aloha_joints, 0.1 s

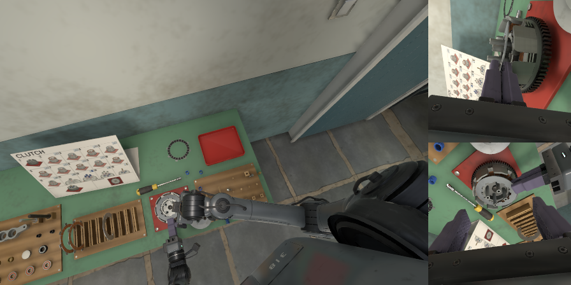R joints -9 7 -43 108 -7 -77 7, 307 45 981, 21 26 -94, -70 71 5, 94. L joints -24 7 -18 64 -4 39 86, 312 121 849, 91 -37 -20, -18 7 -98, 6. Torso joints 667. Base. Head -39 69. Camera 203 -36 1774, 28 -23 -93, -64 -77 0
[-0.416, 0.119, -0.308, 1.125, -0.073, 0.675, 1.496, 0.06, -0.161, 0.123, -0.752, 1.877, -0.129, -1.336, 0.114, 1.00, 0.667, 0.000, 0.000, 0.000, -0.689, 1.200]

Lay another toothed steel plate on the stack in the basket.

[-0.468, 0.136, -0.300, 1.187, -0.075, 0.666, 1.497, 0.09, -0.161, 0.123, -0.752, 1.877, -0.128, -1.336, 0.114, 1.00, 0.667, 0.000, 0.000, 0.000, -0.689, 1.200]
